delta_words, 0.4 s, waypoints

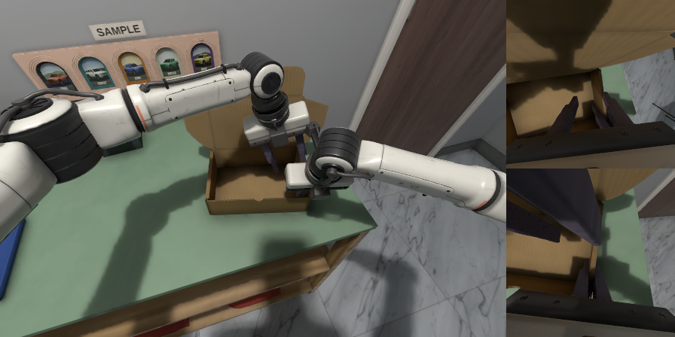R 132 506 332, 0 95 30, 100 -1 4, 9. L 92 436 383, 31 95 8, 95 -31 4, 60. Base. Head -2 50. Camera 1285, 0 77 64, 100 0 0

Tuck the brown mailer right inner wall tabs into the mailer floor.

R right 1 tipright 1 close 3 L right 2 up 1 near 1 tipaway 0 B500500500
